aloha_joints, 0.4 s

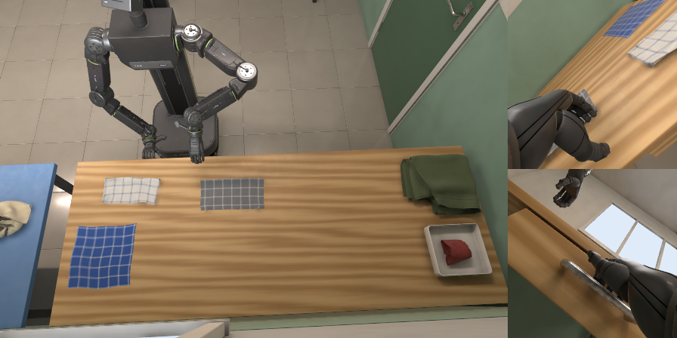R joints 15 23 -69 78 -100 -59 131, 492 -46 680, 89 18 -42, 41 8 91, 0, tips 54 80 67, 20 68 88, 4 71 94, -11 66 89, -26 58 76. L joints 81 55 -89 113 50 -67 63, 546 195 871, 0 0 -100, -100 5 0, 44, tips 13 -11 104, 18 -68 105, 3 -67 105, -10 -68 102, -23 -69 92. Torso joints 641. Base. Camera 1181 428 2217, -38 2 -92, 5 100 0
[1.415, 0.951, -1.547, 1.965, 0.877, -1.172, 1.107, 0.54, 0.013, -0.011, 0.104, 0.018, -0.068, 0.105, 0.003, -0.067, 0.105, -0.010, -0.068, 0.102, -0.023, -0.069, 0.092, 0.257, 0.396, -1.206, 1.357, -1.749, -1.037, 2.284, 0.00, 0.054, 0.080, 0.067, 0.020, 0.068, 0.088, 0.004, 0.071, 0.094, -0.011, 0.066, 0.089, -0.026, 0.058, 0.076, 0.641, 0.000, 0.000, 0.000]

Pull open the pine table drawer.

[1.415, 0.952, -1.547, 1.965, 0.877, -1.172, 1.107, 0.55, 0.013, -0.011, 0.104, 0.018, -0.068, 0.105, 0.003, -0.067, 0.105, -0.010, -0.068, 0.102, -0.023, -0.069, 0.092, 0.268, 0.362, -1.225, 1.259, -1.780, -1.062, 2.350, 0.00, 0.054, 0.080, 0.067, 0.020, 0.068, 0.088, 0.004, 0.071, 0.094, -0.011, 0.066, 0.089, -0.026, 0.058, 0.076, 0.641, 0.000, 0.000, 0.000]
